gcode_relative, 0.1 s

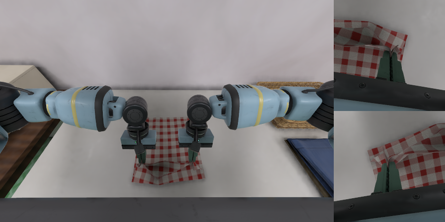R 344 -97 85, -39 0 -92, 0 100 0, 2. L 339 93 84, -39 1 -92, 0 100 1, 2. Base. Head 0 50. Camera 192 0 544, 64 0 -77, 0 -100 0

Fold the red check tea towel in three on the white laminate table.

T1 G91 G1 X7.1 Y0.6 Z-4.1 A0.0 B3.1 C0.0 S2.4
T2 G91 G1 X7.1 Y0.3 Z-4.6 A0.0 B3.1 C0.0 S0.0
